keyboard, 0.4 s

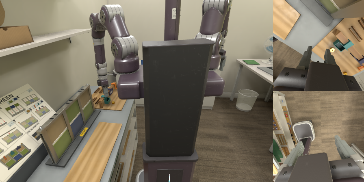R 486 350 926, 0 100 0, 100 0 -2, 94. L -255 518 960, 0 100 -1, -36 1 93, 40. Base. Camera 683, -2 47 88, 100 5 0

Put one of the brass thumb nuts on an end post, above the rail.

L> d23 f54 w80 e19
